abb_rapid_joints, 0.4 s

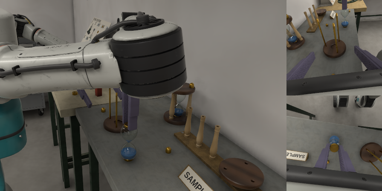R joints 109 53 -99 120 103 -90 74, 380 -210 123, 0 0 -100, 14 99 0, 28. L joints 86 59 -106 108 -37 33 -76, 439 65 74, 7 -86 -50, -100 -9 0, 128. Torso joints 372. Base. Camera 65 -721 453, 53 76 -38, 83 -56 4
T_ROB_R: MoveAbsJ [108.6,53.1,-98.8,120.4,102.8,-89.7,74.2], vmax, fine, tool0;
T_ROB_R: g_MoveTo 28.0;
T_ROB_L: MoveAbsJ [85.8,58.9,-106.0,108.5,-36.6,33.1,-76.2], vmax, fine, tool0;
T_ROB_L: g_MoveTo 128.0;
Set_torso [372.4];
Set_base [0.0,0.0,0.0];

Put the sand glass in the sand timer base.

T_ROB_R: MoveAbsJ [110.0,52.9,-97.5,119.8,104.7,-91.5,74.1], vmax, fine, tool0;
T_ROB_R: g_MoveTo 25.1;
T_ROB_L: MoveAbsJ [86.1,58.9,-106.2,108.7,-36.9,33.0,-75.8], vmax, fine, tool0;
